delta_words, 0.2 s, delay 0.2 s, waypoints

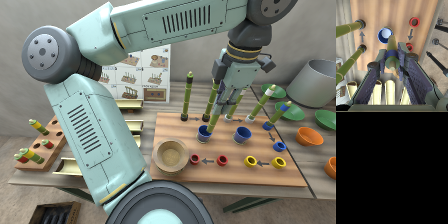R 152 282 279, 0 100 0, 6 0 -100, 19. Base. Head -8 48. Camera 518, 0 74 67, 100 0 0

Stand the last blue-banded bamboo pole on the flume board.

R right 106 down 1 near 10 tipaway 0 close 19 B500500500 E500497
